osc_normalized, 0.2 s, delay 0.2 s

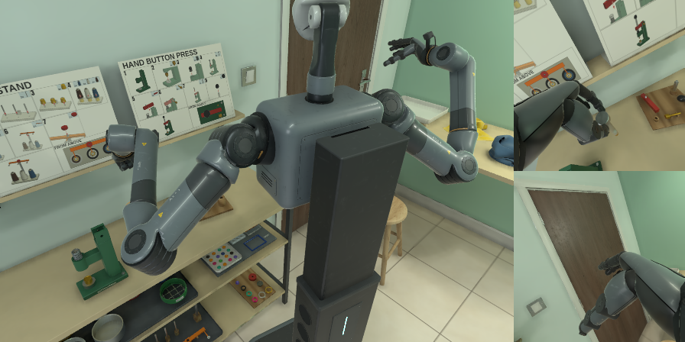R 315 -502 637, 78 46 -42, 59 -75 29, 96, tips 17 -13 122, 29 106 123, 6 107 125, -18 107 121. L 436 415 343, 5 -21 -98, -97 -26 0, 11, tips 17 -27 123, 25 -65 124, 6 -45 63, -14 -43 56. Base. Camera -571 483 946, 75 -38 -54, -46 -89 -1

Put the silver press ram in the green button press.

[0.000, 0.000, 0.000, 0.000, 0.000, 0.000, -1.00, 0.000, 0.000, 0.000, 0.000, 0.000, 0.000, 0.000, 0.000, 0.000, 0.000, 0.000, 0.000, -0.102, 0.280, 0.026, 0.008, 0.011, 0.106, 1.00, 0.000, 0.000, 0.000, 0.000, 0.000, 0.000, 0.000, 0.000, 0.000, 0.000, 0.000, 0.000, 0.000, 0.000, 0.000]
